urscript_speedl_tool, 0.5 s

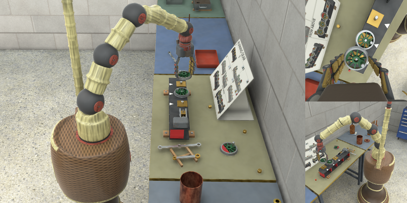R 174 1159 1863, 1 100 -1, -91 0 -42, 83. Base. Camera 1345, 0 59 81, 100 1 0

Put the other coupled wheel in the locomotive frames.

speedl(in_tool([-0.042, -0.002, 0.075, 0.00, 0.00, -0.09]), a=5)
rq_move(122)
set_base([0.000, 0.000, 0.000])
